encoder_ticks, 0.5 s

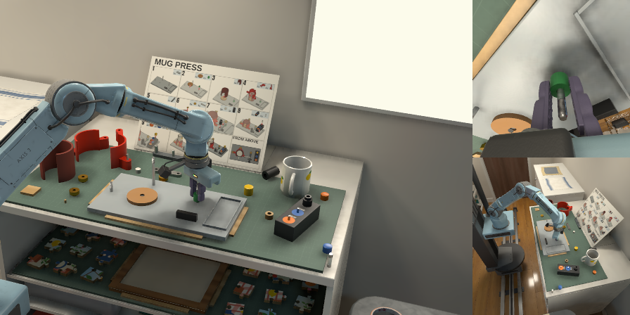R joints 29 47 -22 72 -4 77 -44, 528 -407 910, 0 1 -100, -50 -86 -1, 20. Torso joints 443. Base. Camera -824 -861 1762, 86 22 -46, 27 -96 5
2383,2580,1798,2864,2005,2922,1546,20,443,0,0,2048

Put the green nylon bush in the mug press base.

2383,2582,1799,2874,2013,2903,1551,30,443,0,0,2048
